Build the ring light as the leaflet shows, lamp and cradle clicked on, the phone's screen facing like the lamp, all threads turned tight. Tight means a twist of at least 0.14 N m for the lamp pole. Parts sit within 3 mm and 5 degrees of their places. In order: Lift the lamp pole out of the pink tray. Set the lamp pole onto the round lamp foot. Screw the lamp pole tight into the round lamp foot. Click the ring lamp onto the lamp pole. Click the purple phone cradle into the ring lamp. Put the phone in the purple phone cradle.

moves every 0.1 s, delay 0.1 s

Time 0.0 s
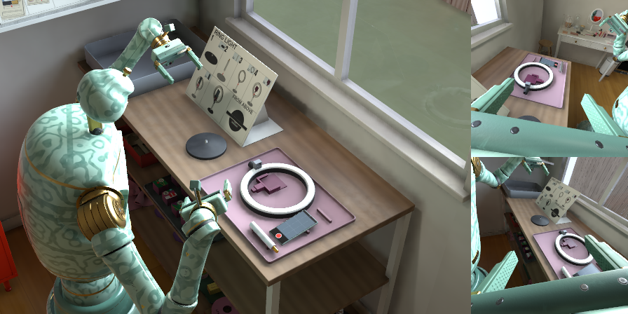C540 R483802577503531595590457511110e456850504 L459799716561538430423507437110e381832735

hold
B498502503
B494508512
R498499501 B489516523
L497500503 B484523532
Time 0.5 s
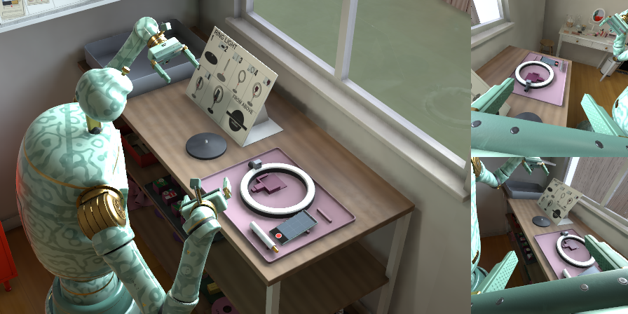C540 R481803581501531595589457513110e456850507 L455798719563538432425507435110e378832736

B480528540
B477532546
B475534550
B475533549
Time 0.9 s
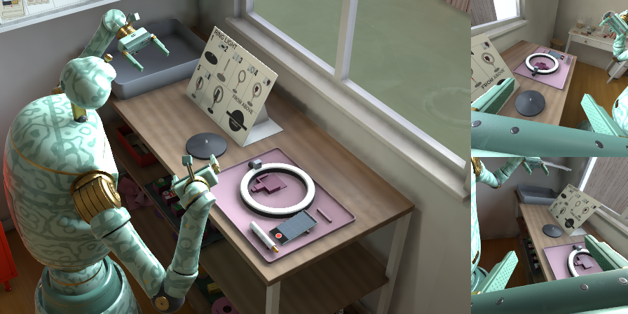C540 R471802605488531594587457525110e455850526 L426799739571538441434507425110e351832745

B476532546
R501500498 B479529541
B483523533
B488516524
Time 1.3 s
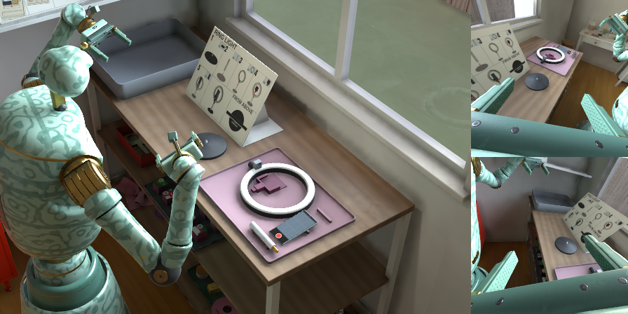C540 R455802630475531592582457537110e451850552 L391799756579537451445507417110e312832751

B494508512
hold
hold
hold
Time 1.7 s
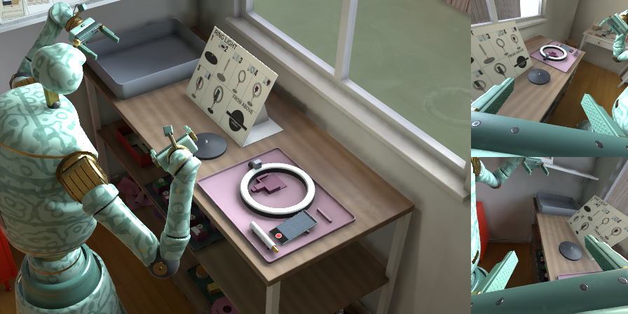C540 R453802633473531591582457539110e450850555 L387799757580538453447507415110e306832751

hold
hold
hold
R509507496497500499500
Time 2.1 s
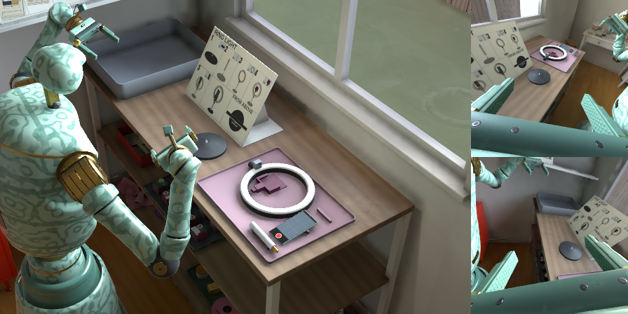C540 R453802633473531591582457539110e450850555 L387799758580538453447507415110e306832751

R519516493493501499500
R528523490489502499500
R534529487486502498460
R536531486486502497460
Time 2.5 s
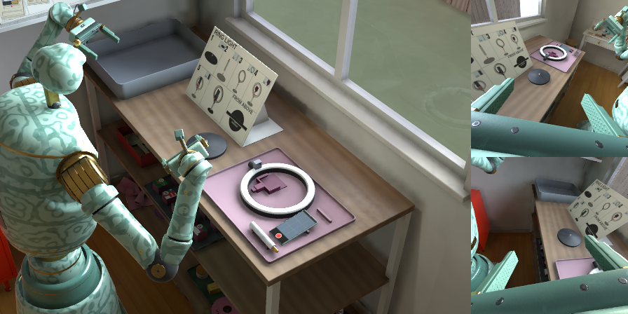C540 R463811630475543587582461542105e450846549 L387799757580538453447507415110e307832751

R537531486486502497460e504479482
R538531486485502497464e506479487
R538531486485502497500
R537531485485503497500
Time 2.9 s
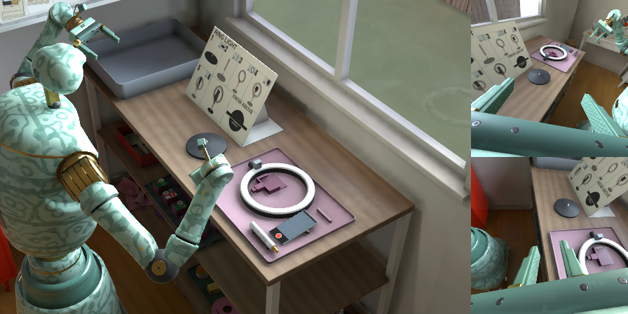C540 R480825623480562576581468548034e451837540 L387798758580538453447507415110e307832751

R537530485486503497500
R537530485486502497500
R537531485485502497500
R537530485485503497500e512491511
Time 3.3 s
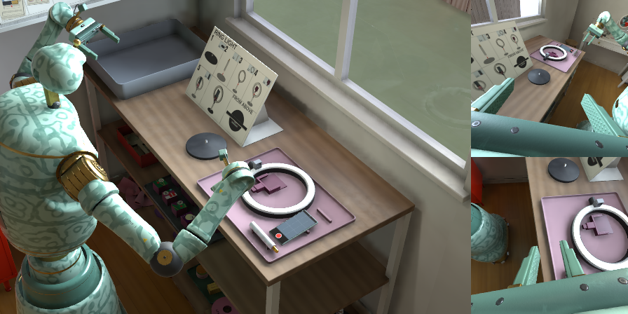C540 R496839616484578561582476552034e455828538 L387799757580538453447507415110e307832751

R537531485485503496500
R537531486485502496500
R536529486486502497500
R528523489489502497500
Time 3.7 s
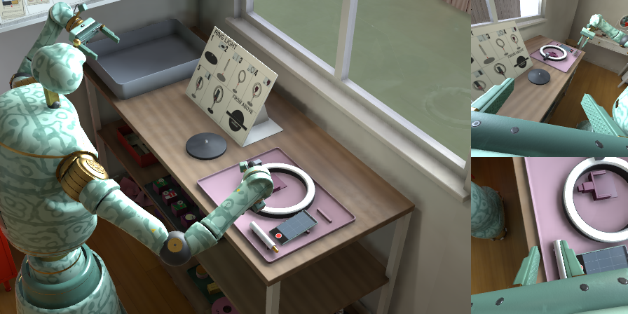C540 R514855608489591540583486554034e463823546 L387799757580538453447507415110e307832751

R520516492492502497500
R511508496495501498500
hold
hold
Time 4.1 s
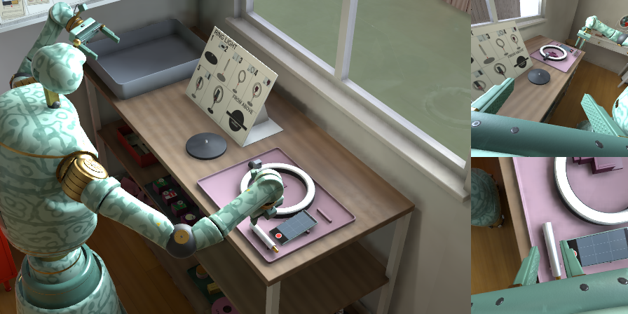C540 R520860605492594533583489554034e465822549 L387799757580538453447507415110e307832751

hold
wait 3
R499499501
hold
hold
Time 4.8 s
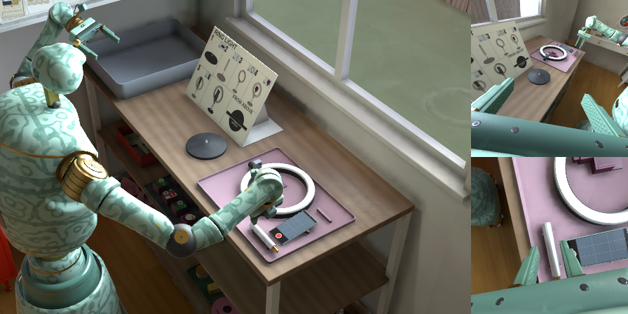C540 R520860606492594533583488554034e465822549 L387799757580538453447507415110e307832751

hold
R502507499502500500500
R503516498503501500500
R503522499502501500500
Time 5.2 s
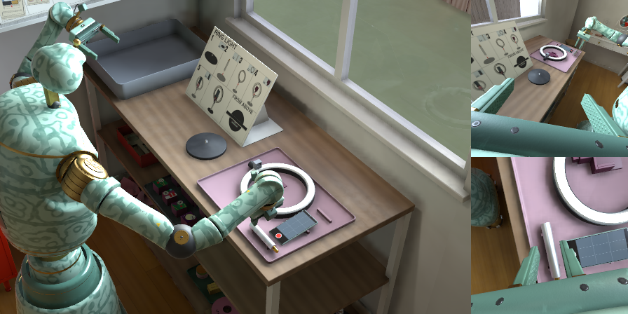C540 R521863605493593535584487553034e464824549 L387799758580538453447507415110e307832751

R502525501502501500500
R501524502e496515505
R500521503
R499517503
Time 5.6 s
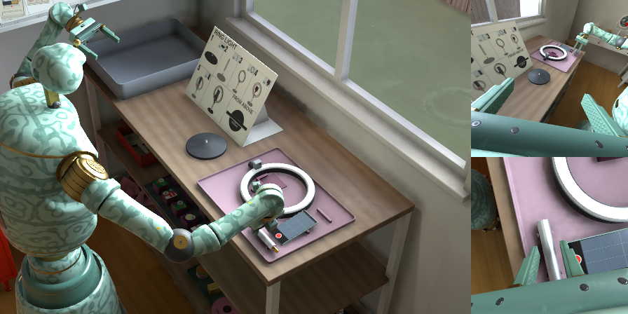C540 R521873606493593537584486552034e463828551 L387799757580538453447507415110e307832751

R499512502
R499506501
hold
hold
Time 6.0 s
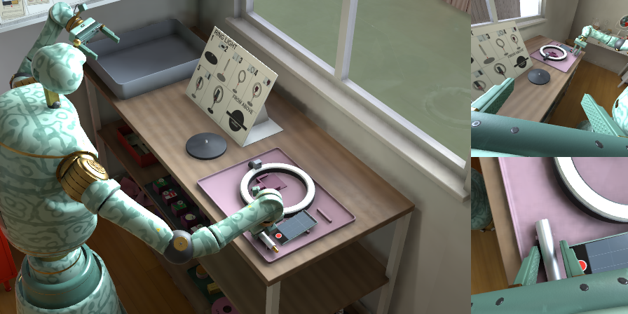C540 R521877607493593536584486552034e462831552 L387799757580538453447507415110e307832751

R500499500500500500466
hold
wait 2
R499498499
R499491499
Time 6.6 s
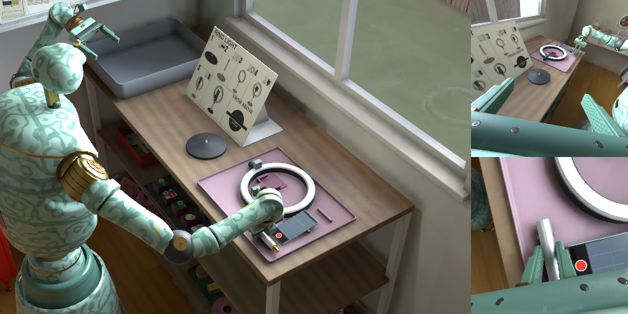C540 R521877607493593536584486552021e462831552 L387799757580538453447507415110e307832751

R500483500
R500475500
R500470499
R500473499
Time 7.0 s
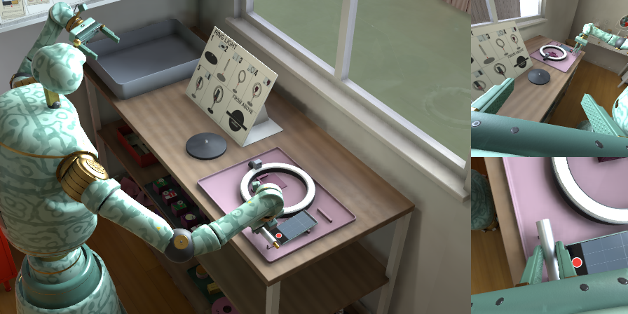C540 R521871607493593536584486552022e463828551 L387799757580538453447507415110e307832751

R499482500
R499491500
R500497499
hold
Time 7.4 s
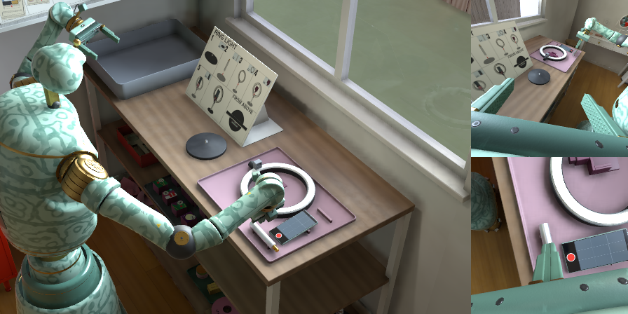C540 R521862607493593536584486552000e464824550 L387799758580538453447507415110e307832751

hold
R500499500500500500533
hold
hold
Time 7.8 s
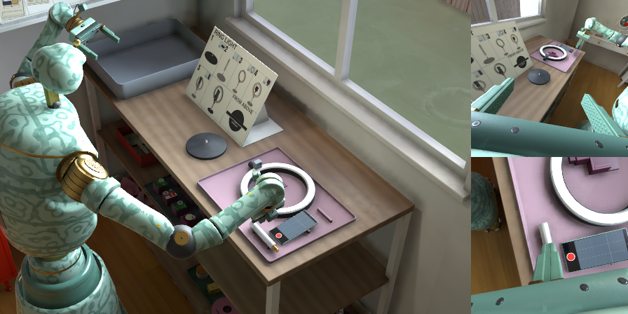C540 R521862607493593536584486552003e464824550 L387799757580538453447507415110e307832751

hold
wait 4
R499500499
hold
hold
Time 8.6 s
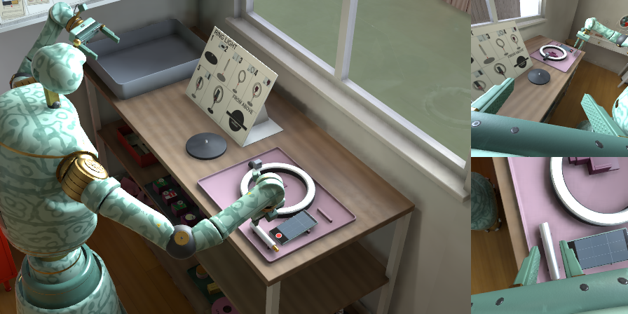C540 R521862607493593536584486552033e464824550 L387799757580538453447507415110e307832751

R500501499
R501507499498500502500
R501514499496500504500
R501520500495499505500
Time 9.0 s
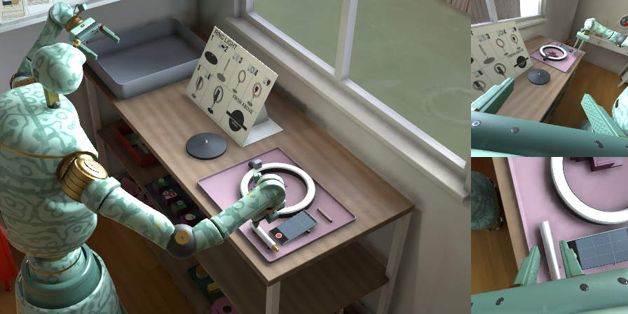C540 R522864606491593535585489552033e465824551 L387799757580538453447507415110e307832751

R501523500495499505500
R500523501
R498521502
R498516501
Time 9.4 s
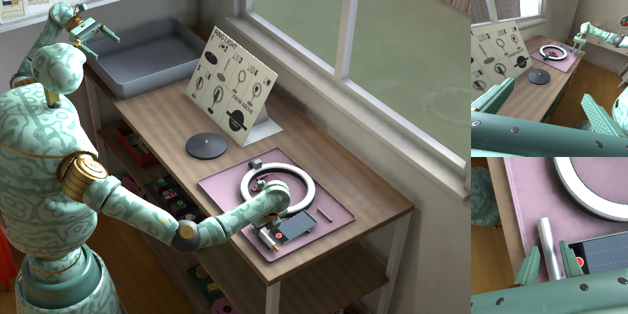C540 R521876607485594529584497553033e466827556 L387799758580538453447507415110e307832751

R499510501
R499505501
hold
R500499500
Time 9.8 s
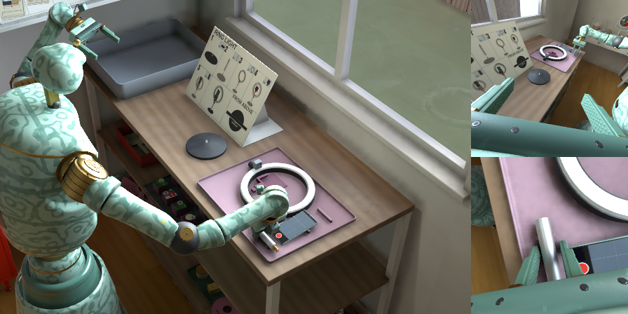C540 R521879607485594529584497553033e466828557 L387799757580538453447507415110e307832751

hold
R500499500500500500467
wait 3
R500498500
R500492500
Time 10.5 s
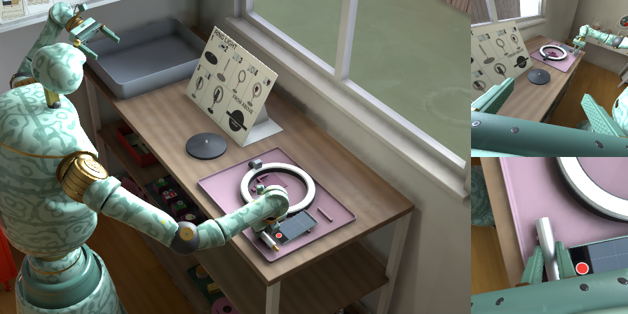C540 R521879607485594529584497553021e466828557 L387799757580538453447507415110e307832751

R500484499
R499475499
R499469500
R499473500
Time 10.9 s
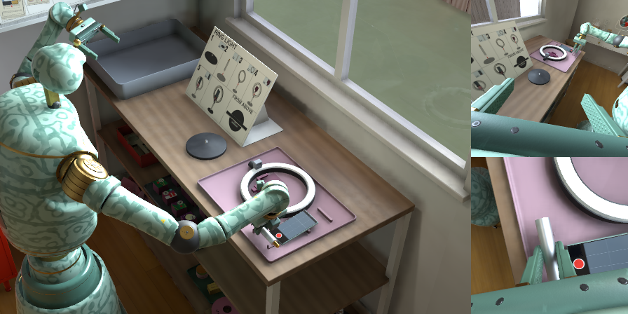C540 R522872607486594529585496553021e466825556 L387799757580538453447507415110e307832751

R500481499
R500490499e501499502
Re500502502
hold
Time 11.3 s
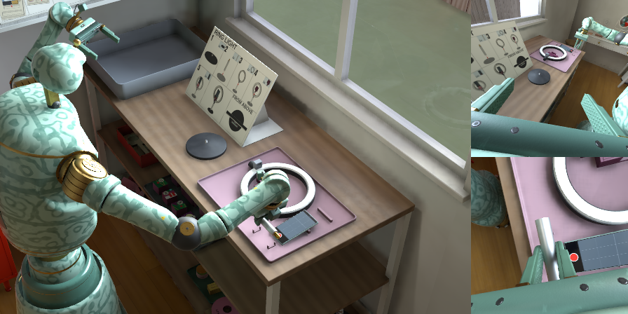C540 R521863607485594530585497553021e467822555 L387799757580538453447507415110e307831751

hold
R494496502503499502500 L501501493497501503460
R488491504507497504500 L504503485494501506460
R483488505511496506500 L506504479491502509460
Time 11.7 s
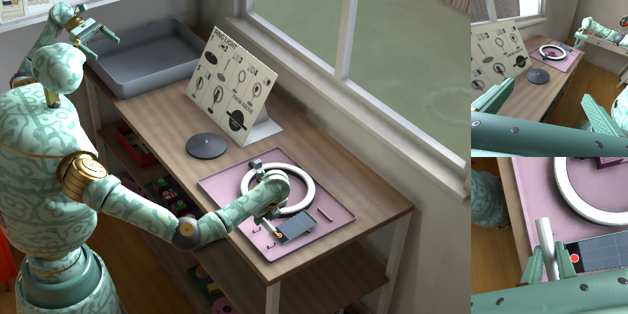C540 R520863607484594531584497554021e467822555 L387799756579538452446504416102e307831751

R479485506514495508500 L507505474489503511476
R477484507515494508500 L507505472488503512500
R477483507515494509500 L507505471488502512500
R477483507514494509500 L507505472488502512500
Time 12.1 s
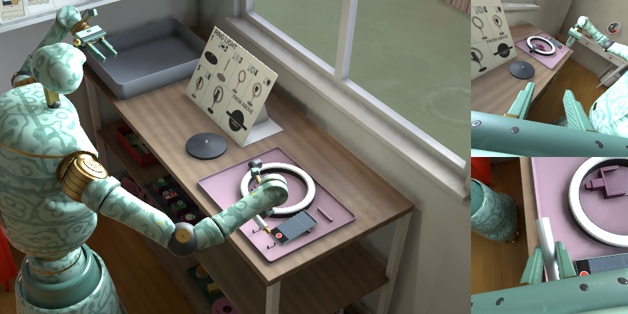C540 R511856611470582549580494560021e464824550 L391802744569542442445479419048e309830752

R477483507515494509500 L507505472487503512500
R477483506515494508500 L507505473487503512500
R477482506515494508500 L507504473488503512500
R477482506515495509500 L507504474488503512500e512504503
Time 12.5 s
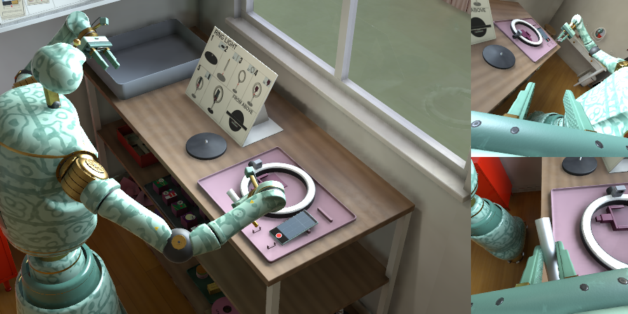C540 R501849614456565562575489565021e462826547 L394804732558542431448454428048e312830754

R477483505514495509500 L507504475488502512500
R477483505515494509500 L507504474487502512500
R477482505515494508500e493514501 L507504474488503512500
R477483505515494508500 L507504475488503512500
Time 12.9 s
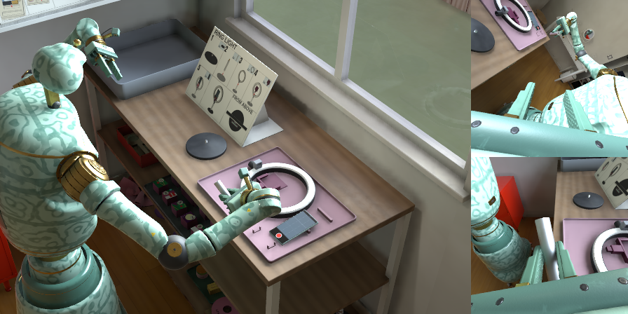C540 R492842617445546569572485568021e459830545 L397806722549539422455435439048e317832755

R478483504515494509500 L507503476488502511500
R478482504515494509500 L507503475487502512500
R478482504514494508500 L507503476487502512500
R478483503514494508500 L508503477488502512500
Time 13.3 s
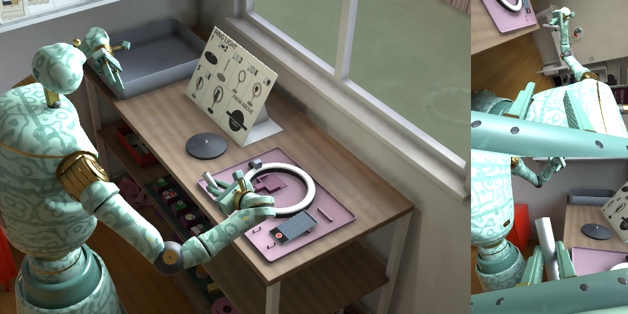C540 R482835619434522572568478569021e455836546 L401808710539532413467417455048e323836754

R477483503515494508500 L508503476488503512500
R478483503515494508500 L507503477488503511500
R479483503515494508500 L507503478488502512500
R479483503514494508500 L507503478488502512500e515518488
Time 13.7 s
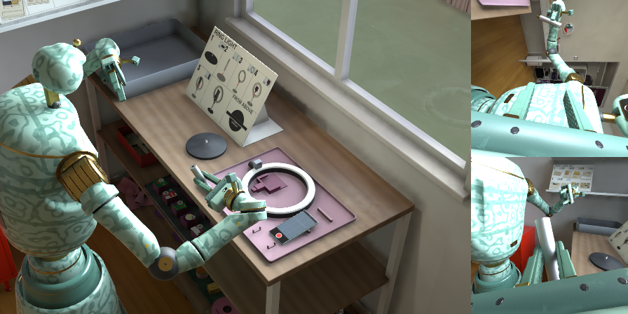C540 R472827621427498568565470570021e451844548 L405809700530521407482405473048e331842752

R478483502515494509500 L507502477487502512500
R479483501515494509500 L508502478488502512500
R479483502515495508500e485522517 L508502478488503512500
R478483502515494508500e484522519 L508503479488503512500
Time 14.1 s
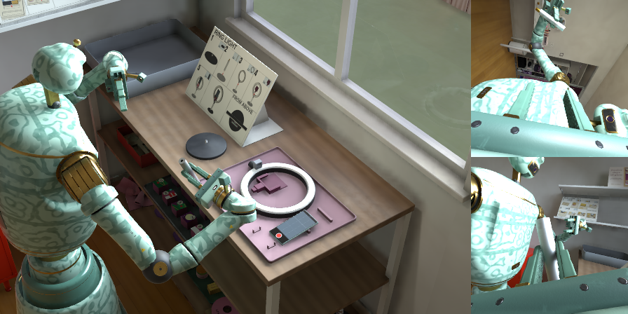C540 R463820622423474558564463568021e446852553 L408810690523508403501400492048e337849746

R479484501515494508500e484520519 L508503479488502512500
R480484501514494508500 L508502480488502512500
R480484501514495508500 L507502480488502512500
R479485501515495508500 L508503480488502512500
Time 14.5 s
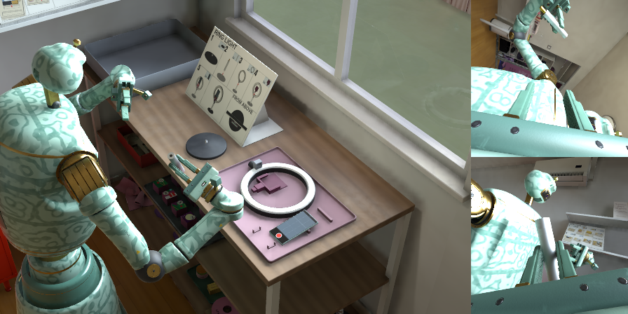C540 R453811623423451541563455563021e437863563 L413812680519491402522403513048e343858737

R479485500515494508500 L508503480488502512500
R480485500514494508500 L508502480488502512500
R481485500514494508500 L508502481488502512500
R480485500515494508500 L509503481488503513500
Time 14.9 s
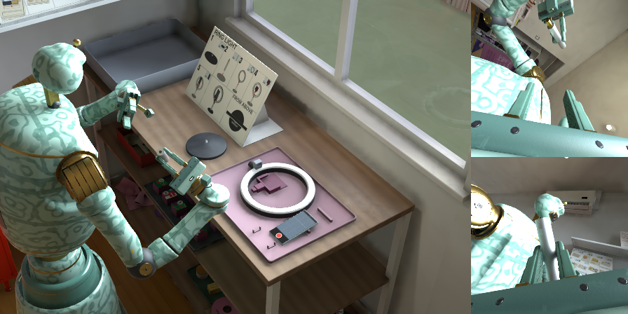C540 R445806624427436524564450559021e430868570 L416813672518478404538412527048e344862731

R480486501515495508500 L509503482488503513500
R481487501515495508500 L509502482488502512500
R481487500514495508500 L509502480488502512500
R484489499511495506500 L509500477489502511500e503512472
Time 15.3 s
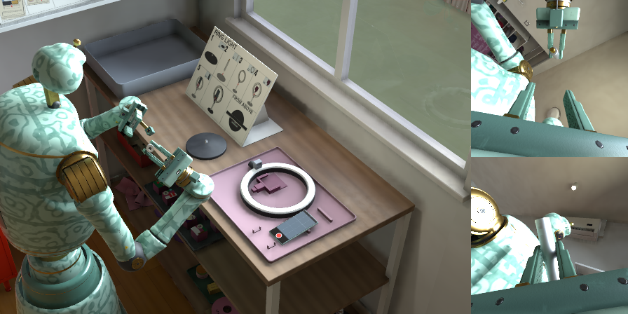C540 R435799624436423499566445551021e419874585 L421814663520462410557430542048e346869718

R489492499508497504500 L510496475490502510500
R495496500504499502500 L510491473494501506500
L508488473
L505489478500499501500
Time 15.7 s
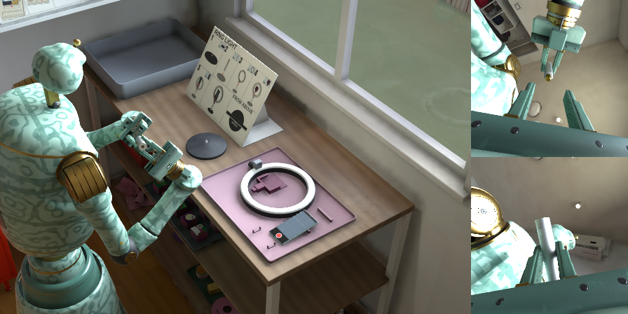C540 R431796624441420489567444549021e415874588 L425813653522453414566442549048e349872710

R500500499500500500500 L503491485
L501495493
R499499500
hold
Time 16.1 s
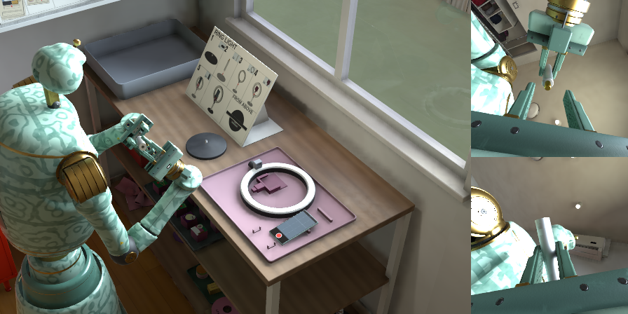C540 R431796624441420489567444549021e415874588 L427809646523453415566443549048e354872707

hold
L501496490501501499500
L502491481
L503488477
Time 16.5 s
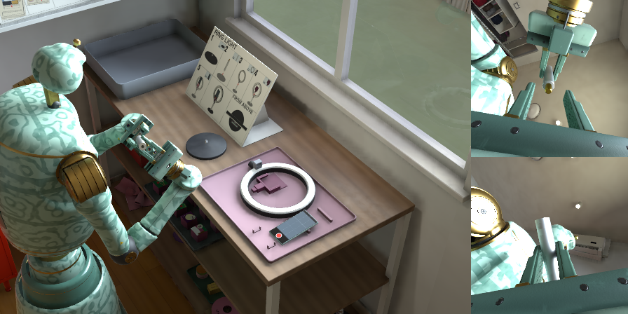C540 R431796624441420489567444549021e415874588 L427808643522454414566442548048e355872707

L504488476500501500500
L504488478
L504489480
L503491484
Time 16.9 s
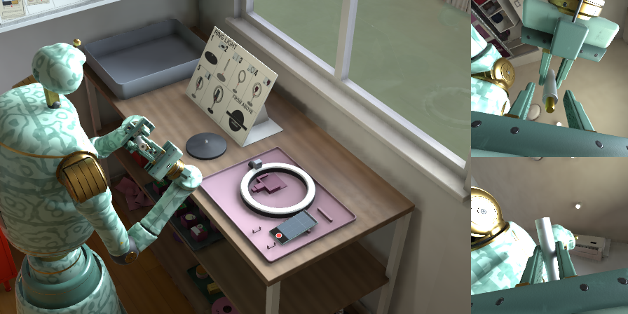C540 R431796624441420489567444549021e415874589 L429803633521454414567442547048e362870702

L502494489
L501497494
hold
hold
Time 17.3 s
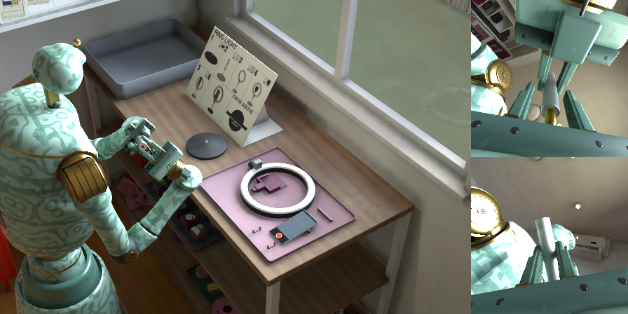C540 R431796624441420489567444549021e415874588 L430800628521454414567442547048e366869700

L499499501500500500460
L499499500500500500460
L500500500500500500460
L499500499500500500479
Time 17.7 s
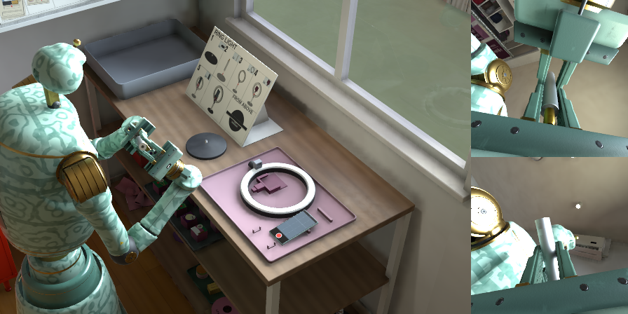C540 R431796624441420489567444549021e415874588 L430800629522454414566442548022e366869700

hold
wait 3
R500500500501500500521
hold
hold
